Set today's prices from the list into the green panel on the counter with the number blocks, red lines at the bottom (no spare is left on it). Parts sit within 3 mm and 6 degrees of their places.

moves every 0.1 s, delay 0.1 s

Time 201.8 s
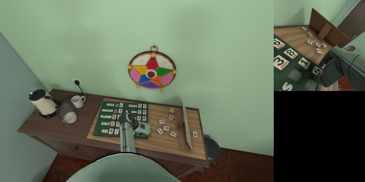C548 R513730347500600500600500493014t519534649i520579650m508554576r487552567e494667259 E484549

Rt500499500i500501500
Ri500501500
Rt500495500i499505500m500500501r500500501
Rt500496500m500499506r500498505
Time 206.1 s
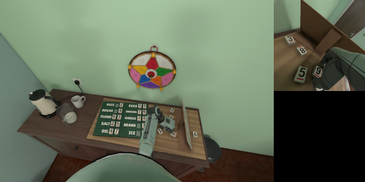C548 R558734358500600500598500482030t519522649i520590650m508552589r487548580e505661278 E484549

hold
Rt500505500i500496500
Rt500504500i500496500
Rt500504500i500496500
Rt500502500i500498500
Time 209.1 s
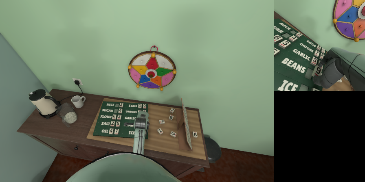C548 R506723363501600500515500599020t520530648i520585650m508554576r487552567e496668247 E484549

R495509500500496501500t500512497
R498505501
R500502500
hold
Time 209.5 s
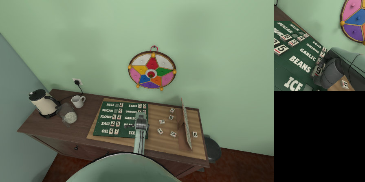C548 R503726363500600500506500600020t520530648i520585650m508554576r487552567e496668247 E484549

hold
R500500500
hold
R500501500
R500503499501499500500
R500504498502499500500
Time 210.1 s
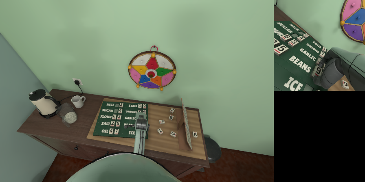C548 R503727363500600500506500600020t519530648i520585650m508554576r487552567e496668247 E484549

R500506498
R500507499
R500506500
R500504500
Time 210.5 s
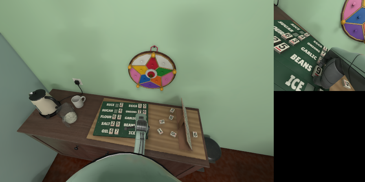C548 R503729363500600502506498600020t519530648i520585650m508554576r487552567e496668246 E484549

R500502500
hold
hold
Rt500508499i501490498
Rt500503500i500497500
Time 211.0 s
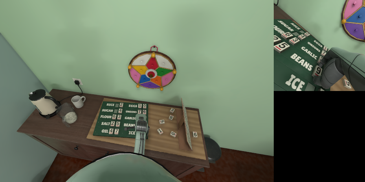C548 R503730363500600502506498600020t519530648i520585650m508554576r487552567e496668246 E484549

Rt500499500i500501500
hold
Ri500501500
Rt500499500i500501500
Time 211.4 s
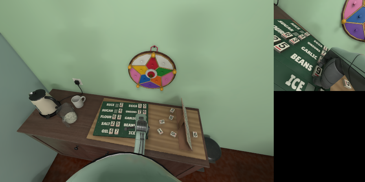C548 R503730363500600502506498600023t519528649i519587650m508554576r487552567e496668246 E484549

Rt500497500i500503500
Rt500495500i500504500
Ri500502500m500499503r500499502
Rm500499507r500497507
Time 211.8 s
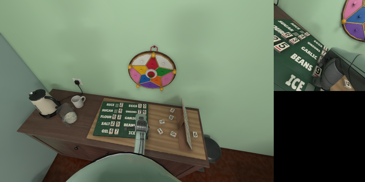C548 R503730363500600502506498600027t519526648i519590650m508554576r487552567e496668246 E484549

Rr500497508
Rm500500507r500498508
R500496500m500500507r500499506
R500491500
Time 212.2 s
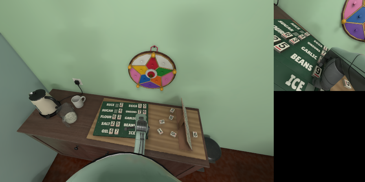C548 R503730363500600502506498600029t519524648i519590650m508553583r487549576e496668246 E484549

R501487499m500499504
R503485499500499499500m500500502r500500501
R510485498500496499500
R519488496500493500500
